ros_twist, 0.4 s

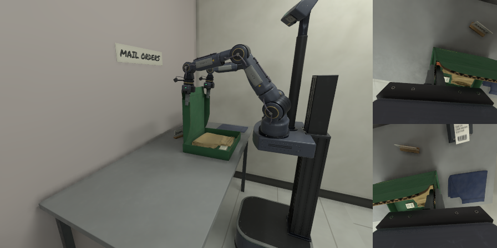R 586 -204 352, 9 -1 -100, -11 -99 0, 3. L 587 202 352, 9 1 -100, 11 -99 0, 3. Base. Camera 89 1211 520, 43 -86 -27, -90 -44 -2

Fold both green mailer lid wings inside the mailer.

right_twist: {linear: {x: -0.041, y: 0.001, z: -0.008}, angular: {x: -0.01, y: -0.16, z: 0.01}}
right_gripper: {position: 0.004}
left_twist: {linear: {x: -0.044, y: -0.005, z: -0.009}, angular: {x: 0.00, y: -0.16, z: 0.00}}
left_gripper: {position: 0.004}
cmd_vel: {linear: {x: 0.000, y: 0.000}, angular: {z: 0.000}}
